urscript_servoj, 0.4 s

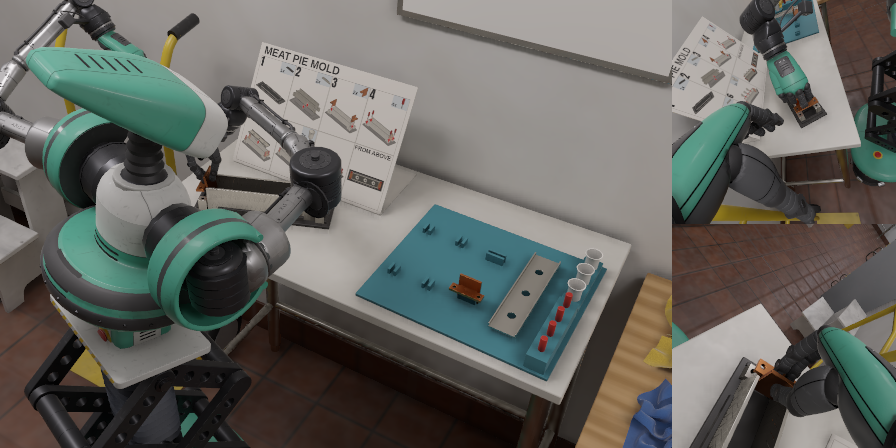R joints 101 -14 -90 72 115 -68 -49, 318 262 82, 7 -6 -100, -65 75 -9, 0, tips 15 38 124, 24 53 125, 5 53 124, -10 43 56, -22 42 51. L joints 107 117 -71 105 134 -105 -44, 245 462 229, -19 -15 -97, -62 78 0, 96, tips 15 12 123, 21 -106 124, 4 -106 125, -13 -107 122, -28 -104 102. Torso joints 216. Base. Camera -377 -1020 1105, 50 59 -63, 77 -63 2
servoj([1.7671, -0.2491, -1.5655, 1.2515, 2.0055, -1.1870, -0.8634]) # right
rq_move(254) # right
set_thumb([0.015, 0.038, 0.124]) # right
set_index([0.024, 0.053, 0.125]) # right
set_middle([0.005, 0.053, 0.124]) # right
set_ring([-0.010, 0.043, 0.056]) # right
set_little([-0.022, 0.042, 0.051]) # right
servoj([1.8688, 2.0426, -1.2329, 1.8384, 2.3353, -1.8294, -0.7595]) # left
rq_move(0) # left
set_thumb([0.015, 0.012, 0.123]) # left
set_index([0.021, -0.106, 0.124]) # left
set_middle([0.004, -0.106, 0.125]) # left
set_ring([-0.013, -0.107, 0.122]) # left
set_little([-0.028, -0.104, 0.102]) # left
set_torso([0.216])
set_base([0.000, 0.000, 0.0000])

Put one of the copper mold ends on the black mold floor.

servoj([1.6135, -0.1279, -1.5185, 1.2918, 2.0839, -1.1143, -1.0139]) # right
rq_move(255) # right
set_thumb([0.017, 0.051, 0.119]) # right
set_index([0.023, 0.047, 0.123]) # right
set_middle([0.006, 0.047, 0.121]) # right
set_ring([-0.010, 0.044, 0.056]) # right
set_little([-0.021, 0.042, 0.051]) # right
servoj([1.8698, 2.0425, -1.2297, 1.8368, 2.3368, -1.8323, -0.7584]) # left
set_torso([0.215])
set_base([0.000, 0.000, -0.0001])
